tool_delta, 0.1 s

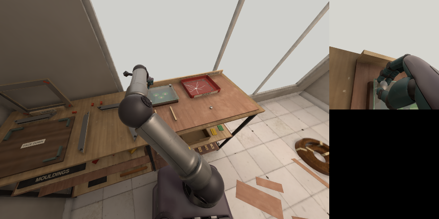R -136 541 652, -1 100 -2, 14 3 99, 9, tips 16 37 122, 24 60 124, 5 63 125, -10 43 56, -22 42 51. Base. Camera 609, 0 77 64, 100 0 0

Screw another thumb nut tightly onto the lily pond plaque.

R500501498497500573491t502518493i497489496m500486494r500500500l501499501 B500500500
